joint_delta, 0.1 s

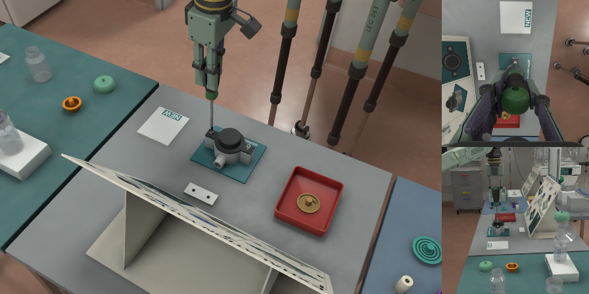R joints 38 108 -71 98 -69 106 -44, 685 113 223, 1 -2 -100, -94 -34 0, 31. Torso joints 618. Camera 1087 562 734, -44 -46 -77, -74 68 2

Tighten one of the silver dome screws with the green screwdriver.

R502498504503497499211491
